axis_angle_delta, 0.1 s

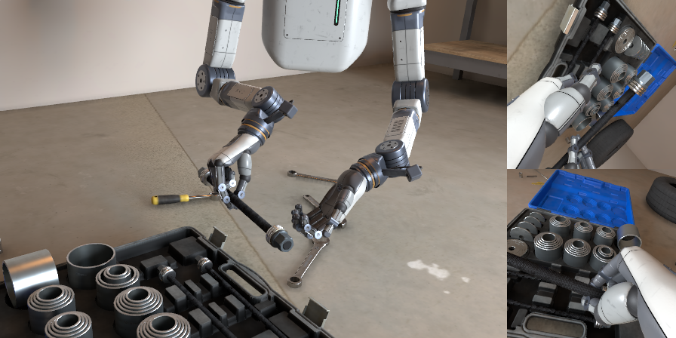R 408 -122 208, 40 15 -90, 56 -82 10, 0, tips 15 43 123, 17 53 124, 7 44 63, -10 43 56, -22 41 51. L 439 5 245, 42 -87 25, -33 11 94, 0, tips 64 -95 79, 23 -81 105, 5 -84 112, -13 -78 106, -31 -69 91. Camera 1288 18 643, -92 -11 -38, -13 99 4

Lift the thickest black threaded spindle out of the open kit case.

right position: -1.3 3.6 2.2; rotation: -0.07 -0.28 -0.96 3.9; thumb: 0.4 2.9 -1.6; index: 0.6 -2.8 -1.6; middle: 0.0 0.0 0.1; ring: 0.0 -0.1 0.0; little: 0.0 0.0 0.0
left position: 0.3 -0.5 0.2; rotation: -0.78 0.36 0.51 7.4; index: 0.0 0.0 0.0; middle: 0.0 0.0 0.0; ring: 0.0 0.0 0.0; little: 0.0 0.0 0.0
